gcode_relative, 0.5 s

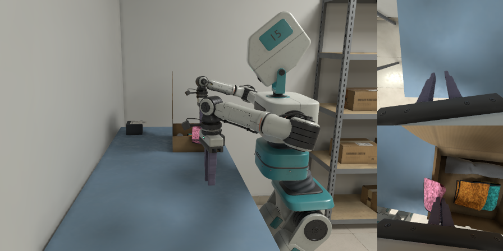R 364 -474 146, -1 11 -99, 2 -99 -11, 3. L 387 345 158, 0 0 -100, 20 -98 0, 28. Base. Camera 487 1413 611, -2 -97 -24, -100 2 0

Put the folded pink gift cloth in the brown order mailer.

T1 G91 G1 X1.5 Y-35.1 Z-20.9 A3.4 B-0.3 C0.1 S0.0
